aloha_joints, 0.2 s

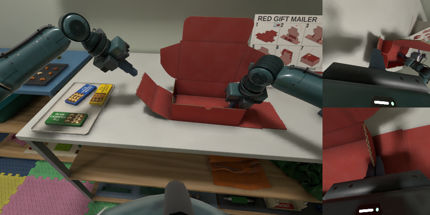R joints 76 48 -76 100 64 -82 54, 546 -232 18, 37 -2 -93, -4 -100 1, 3. L joints 75 45 -58 92 89 -72 47, 566 146 134, 35 -54 -76, -4 -82 57, 0. Torso joints 241. Base. Head 5 43. Camera 108 7 395, 73 6 -68, 9 -100 0
[1.303, 0.778, -1.010, 1.613, 1.555, -1.265, 0.826, 0.00, 1.326, 0.840, -1.334, 1.752, 1.112, -1.427, 0.935, 0.02, 0.241, 0.000, 0.000, 0.000, 0.086, 0.750]

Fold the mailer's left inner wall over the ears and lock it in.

[1.192, 0.820, -1.007, 1.603, 1.594, -1.141, 0.754, 0.00, 1.299, 0.823, -1.363, 1.722, 1.090, -1.413, 0.933, 0.00, 0.240, 0.000, 0.000, 0.000, 0.086, 0.750]
